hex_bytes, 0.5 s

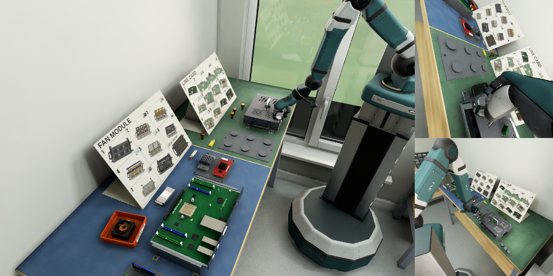R 360 760 1135, -2 97 22, -100 0 -10, 9, tips 16 31 124, 16 66 125, 6 45 63. Base. Camera 832, 0 62 79, 100 0 0

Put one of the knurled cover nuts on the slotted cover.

8067FB81F81281C827FFF800800800800800800800800800800800800
